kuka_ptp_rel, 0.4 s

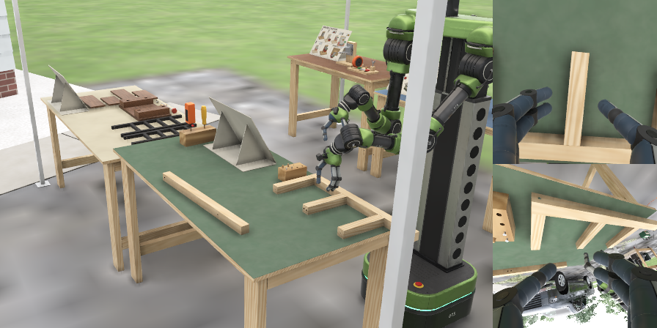R joints -12 -1 136 -23 -88 -93, 540 -124 1015, 59 42 -69, -44 88 16, 48, tips 0 -33 146, 12 32 147, -12 32 146. L joints -7 39 68 39 -88 96, 734 76 914, 24 -1 -97, 0 -100 1, 60, tips 0 39 145, 12 -38 146, -12 -38 146. Torso joints 600. Base. Camera 2020 1618 1815, -47 -79 -38, -86 51 0

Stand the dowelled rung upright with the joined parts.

L: PTP_REL {A1 -0.62, A2 -0.83, A3 -0.71, A4 -0.64, A5 1.56, A6 -1.13}
L: GRIP(59.8)
